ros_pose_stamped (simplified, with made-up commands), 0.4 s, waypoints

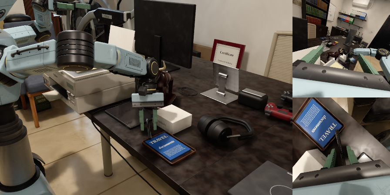R 382 -542 23, -20 -31 -93, -82 57 -1, 34. L 384 -66 396, 49 -87 -7, -87 -49 9, 110. Camera -118 -1162 509, 56 71 -42, 78 -62 0
right_pose: {position: {x: 0.3817, y: -0.5422, z: 0.0228}, orientation: {x: 0.453, y: -0.872, z: 0.092, w: 0.162}}
right_gripper: {position: 0.0340}
left_pose: {position: {x: 0.3837, y: -0.0662, z: 0.3962}, orientation: {x: 0.647, y: -0.341, z: 0.573, w: 0.370}}
left_gripper: {position: 0.1100}

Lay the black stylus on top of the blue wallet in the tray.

right_pose: {position: {x: 0.3817, y: -0.5420, z: 0.0228}, orientation: {x: 0.453, y: -0.872, z: 0.092, w: 0.161}}
right_gripper: {position: 0.0000}
left_pose: {position: {x: 0.3837, y: -0.0661, z: 0.3963}, orientation: {x: 0.647, y: -0.341, z: 0.573, w: 0.370}}
